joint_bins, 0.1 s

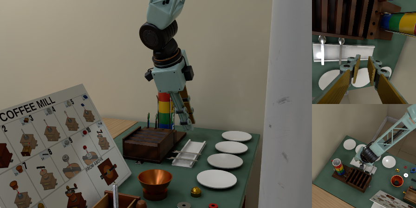R joints -25 47 93 -42 35 -16, 912 276 109, 36 -26 -90, 89 -19 41, 23. Torso joints 162. Base. Camera -204 278 454, 96 9 -25, 9 -100 -1

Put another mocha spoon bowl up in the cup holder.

126 133 118 137 146 118 33 128 128 128 128
